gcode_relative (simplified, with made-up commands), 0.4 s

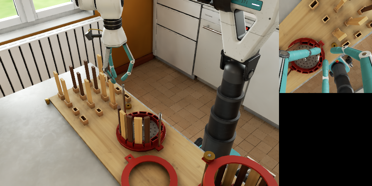R 500 -196 1100, 0 0 -100, -94 -34 0, 26, tips 0 -20 199, 17 10 200, -17 10 199. Base. Camera 906 454 1635, -48 -61 -62, -78 63 -2

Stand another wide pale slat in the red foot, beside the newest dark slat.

G91 G1 X-5.7 Y-36.0 Z-25.9 A0.0 B0.2 C-13.3 S26.3
